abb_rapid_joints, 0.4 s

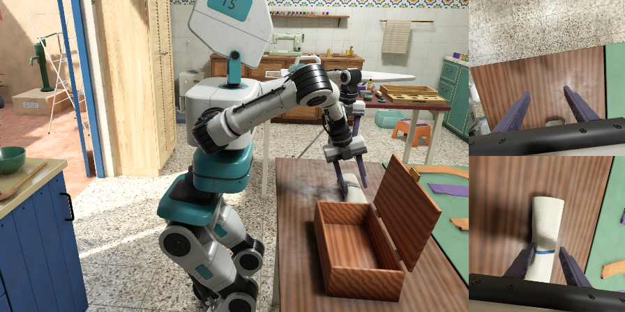R joints 124 13 -126 105 -84 54 -8, 495 -41 56, 35 2 -94, 93 6 35, 57. L joints 96 44 -81 97 96 -103 -32, 470 219 117, -1 0 -100, 100 6 -1, 77. Torso joints 255. Base. Camera 271 -1175 620, -15 91 -39, 99 17 1
T_ROB_R: MoveAbsJ [124.1,12.7,-125.6,104.5,-83.6,54.5,-7.7], vmax, fine, tool0;
T_ROB_R: g_MoveTo 57.3;
T_ROB_L: MoveAbsJ [96.0,44.2,-80.6,97.2,96.3,-103.1,-32.2], vmax, fine, tool0;
T_ROB_L: g_MoveTo 77.5;
Set_torso [254.8];
Set_base [0.0,0.0,0.0];

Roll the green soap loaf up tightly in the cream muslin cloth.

T_ROB_R: MoveAbsJ [112.4,10.3,-120.3,81.3,-64.4,68.7,-33.2], vmax, fine, tool0;
T_ROB_R: g_MoveTo 57.2;
Set_base [-0.1,0.0,0.0];
